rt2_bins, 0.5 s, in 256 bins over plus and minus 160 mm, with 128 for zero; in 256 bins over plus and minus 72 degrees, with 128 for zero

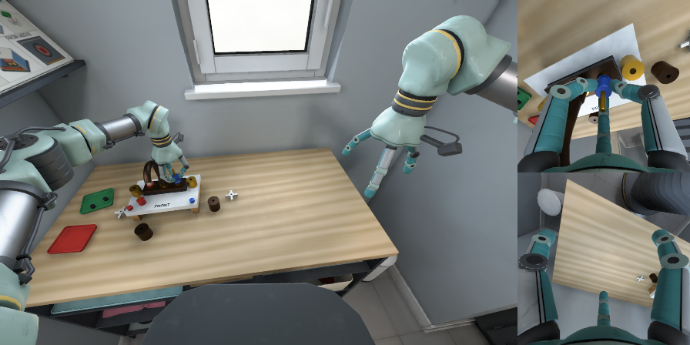R 439 -282 321, 0 0 -100, 0 100 0, 142, tips 0 -82 147, 71 41 147, -71 41 147. L 620 309 127, -1 4 -100, 23 -97 -4, 19, tips 0 17 146, 16 -9 146, -15 -9 146. Base. Camera 110 -1 627, 72 -1 -69, -1 -100 0

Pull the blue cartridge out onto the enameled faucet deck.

0 128 128 128 128 128 128 0 128 128 128 128 128 128 128 128 128 82 104 103 128 128 128 248 128 128 128 128 128 128 127 128 128 128 128 128
